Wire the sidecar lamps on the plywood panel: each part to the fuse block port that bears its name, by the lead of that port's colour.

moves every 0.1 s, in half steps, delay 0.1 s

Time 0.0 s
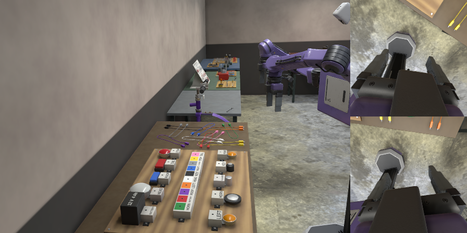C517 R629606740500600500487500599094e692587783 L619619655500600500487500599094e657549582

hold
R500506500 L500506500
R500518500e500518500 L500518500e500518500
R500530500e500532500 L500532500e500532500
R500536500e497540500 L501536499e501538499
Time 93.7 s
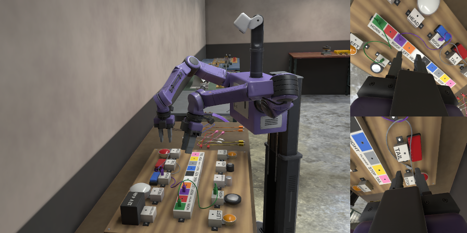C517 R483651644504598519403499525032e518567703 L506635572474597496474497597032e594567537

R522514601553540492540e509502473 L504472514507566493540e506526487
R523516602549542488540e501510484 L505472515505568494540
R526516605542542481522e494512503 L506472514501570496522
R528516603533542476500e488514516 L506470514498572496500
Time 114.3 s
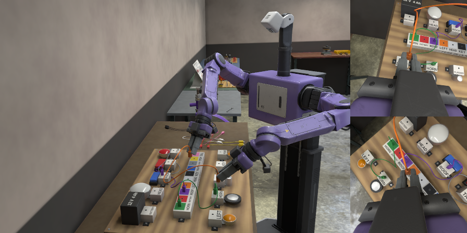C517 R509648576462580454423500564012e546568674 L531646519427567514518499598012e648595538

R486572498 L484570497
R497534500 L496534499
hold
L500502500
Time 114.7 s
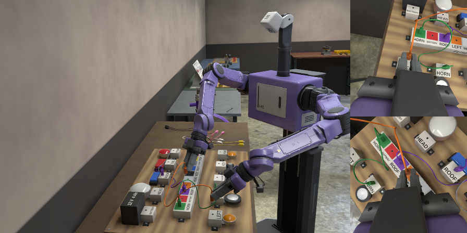C517 R506660575461580454424500565012e546574670 L528659518427567513518500598012e644600539

hold
hold
hold
hold
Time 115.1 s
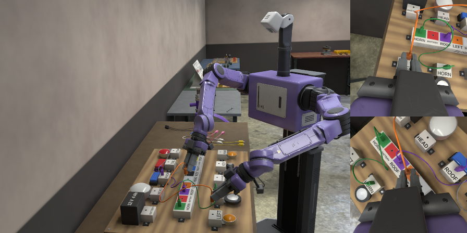C517 R506660575461580454424500565012e546574670 L528659518427567513518500598012e644600539

R499514501 L501514501
R499530501 L500530500
R499546501 L499546501
R497548500 L499548501
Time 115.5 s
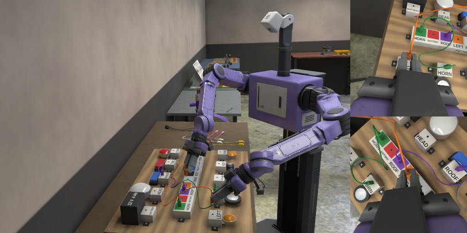C517 R506664575461580454424500565012e546576669 L528663518427567513518500598012e643602539

R499542501 L500542500
R501532501 L501534501
R501526501 L501526501
R500524500 L501524501
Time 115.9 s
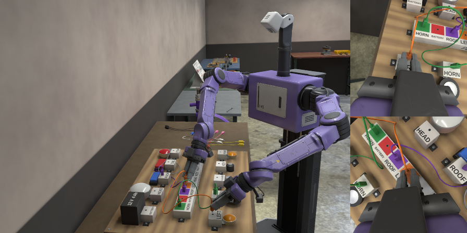C517 R506671575461580454424500565012e547580667 L528669518427567513518500598012e642605540

R500516500 L500516500
hold
hold
R500512500
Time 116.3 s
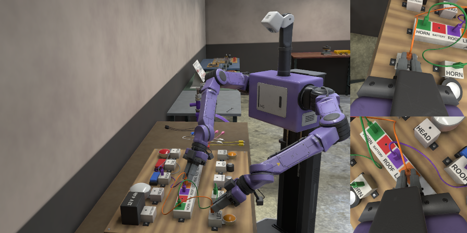C517 R505672575460579453424500565012e548580666 L528670518426566513517500598012e641606540

hold
L500514500
L500522500
L500532500
L500542500
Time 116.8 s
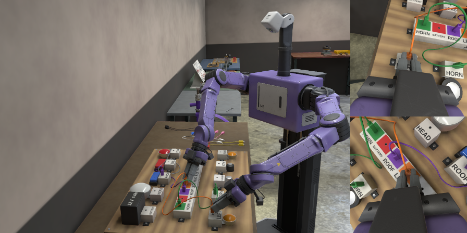C517 R506672575460579453424500565012e548581666 L528670518425565513517500598012e642606540

L499550501
L500548503
hold
hold
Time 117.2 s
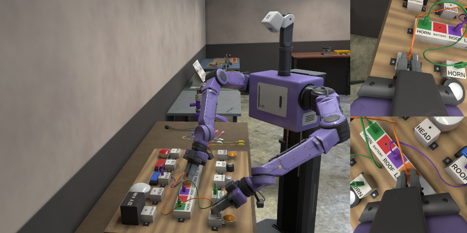C517 R506672575460579453424500565012e548581666 L528672518424564512517501599012e642608540

hold
hold
R499520499 L499534501
R499530499 L497526503
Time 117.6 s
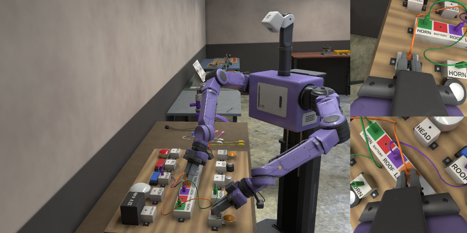C517 R506672575460579453424500565012e548581666 L528672518424564512517501599012e641608540

R499540499e494524497 L497520503
R500548500 L497516503
R499548501 L497514503
R500546500 L499514501
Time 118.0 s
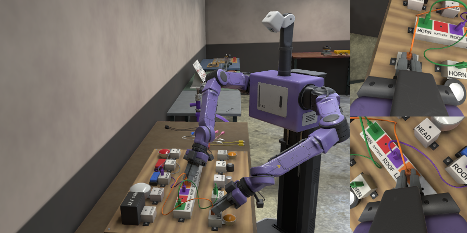C517 R506673575459577452424500565012e548581665 L528672518425565512517501599012e641607540

hold
hold
hold
R500528500 L499512501
R499518499 L499508501
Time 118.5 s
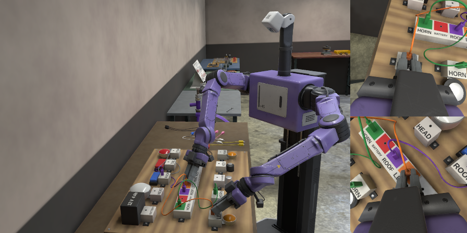C517 R506674575459578452424500565012e548581665 L528672518425565512517501599012e641607540

R499508499 L499504501
R499500499 L499502501
L497502503
R499498499
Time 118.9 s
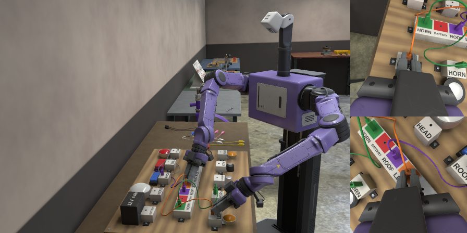C517 R506674575461580453424501565012e547581666 L528672518426566513517500598012e641606540

hold
hold
R500502500
R500504500501500501520 L499502501501500499520
hold
